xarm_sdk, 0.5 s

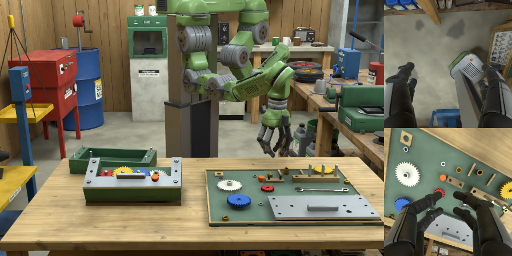R 558 -302 995, -1 -1 -100, 33 94 -1, 20, tips 19 -18 146, 18 18 146, -18 18 146, -18 -18 146. L 70 468 943, 0 0 -100, 65 -76 0, 126, tips 18 74 147, 18 -74 147, -18 -74 147, -18 74 147. Base. Camera 1279 -1418 1498, -67 68 -31, 71 70 0
right.set_servo_cartesian([558.0, -302.3, 995.5, -179.5, -0.6, 160.8])
right.set_gripper_position(136)
right.move_thumb(18.7, -18.1, 146.3)
right.move_index(18.4, 18.1, 146.3)
right.move_middle(-18.4, 17.7, 146.3)
right.move_ring(-18.4, -17.8, 146.1)
left.set_servo_cartesian([70.5, 467.5, 943.4, -179.8, 0.1, 40.9])
left.set_gripper_position(850)
left.move_thumb(18.4, 74.0, 146.6)
left.move_index(18.4, -74.1, 146.5)
left.move_middle(-18.4, -74.1, 146.5)
left.move_ring(-18.4, 74.1, 146.5)
base.move(0.0, 0.0, 0.0)

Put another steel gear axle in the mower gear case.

right.set_servo_cartesian([634.3, -212.0, 976.8, -179.9, -0.3, 160.3])
right.set_gripper_position(135)
right.move_thumb(18.7, -18.2, 146.3)
right.move_index(18.4, 18.2, 146.2)
right.move_middle(-18.4, 17.9, 146.2)
right.move_ring(-18.4, -17.9, 146.1)
left.set_servo_cartesian([70.5, 467.8, 943.3, -179.8, 0.1, 40.9])
base.move(-0.1, 0.0, 0.0)
